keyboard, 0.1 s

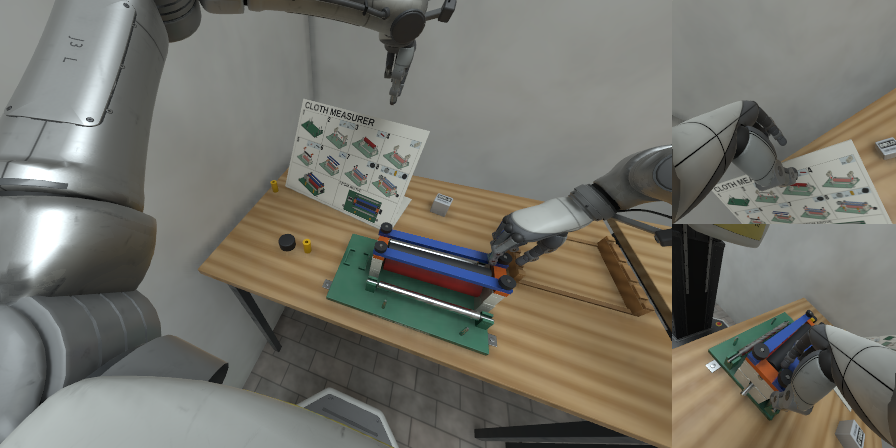R 357 405 272, 0 100 -2, -100 0 7, 25, tips 14 23 134, 17 80 136, 7 47 79, -11 44 70. L 149 201 621, 0 100 0, -35 0 -94, 24, tips 14 -23 134, 16 -79 136, 7 -47 80, -11 -43 71. Base. Camera 543, 0 73 68, 100 0 0

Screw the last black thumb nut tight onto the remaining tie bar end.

R> d8 r2 w5 x1 L> s1 x1
